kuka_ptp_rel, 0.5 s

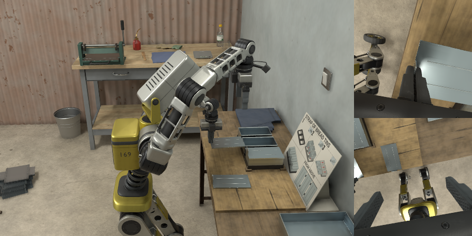R joints 155 3 -130 57 -22 107 -140, 399 -59 518, 0 0 -100, 0 -100 0, 110. L joints 72 82 -79 123 -96 86 -47, 338 341 110, 0 0 -100, 100 3 0, 1. Torso joints 404. Base. Camera 98 -1371 1095, 3 90 -44, 100 -4 -2

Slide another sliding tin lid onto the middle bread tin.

L: PTP_REL {A1 -0.26, A2 -1.99, A3 0.05, A4 -3.65, A5 -0.27, A6 -0.16, A7 -2.26}
L: GRIP(0.2)
